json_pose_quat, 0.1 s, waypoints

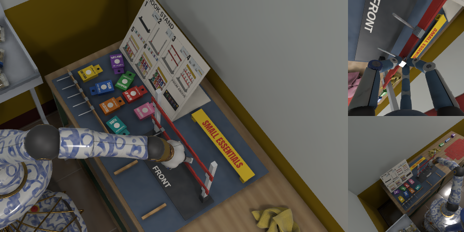R 609 -276 182, 51 0 -86, 86 4 51, 9, tips 0 -19 147, 7 5 146, -9 5 146. Base. Camera 158 -778 1674, 30 38 -87, 84 -54 5
{"arm": {"position": [0.609, -0.276, 0.182], "rotation": [0.190, 0.667, 0.697, 0.184], "gripper": 0.009, "thumb": [0.000, -0.019, 0.147], "index": [0.007, 0.005, 0.146], "middle": [-0.009, 0.005, 0.146]}, "base": [0.000, 0.000, 0.000]}

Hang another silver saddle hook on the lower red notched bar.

{"arm": {"position": [0.610, -0.276, 0.183], "rotation": [0.200, 0.664, 0.694, 0.194], "gripper": 0.010, "thumb": [0.000, -0.020, 0.147], "index": [0.008, 0.005, 0.146], "middle": [-0.010, 0.005, 0.146]}}
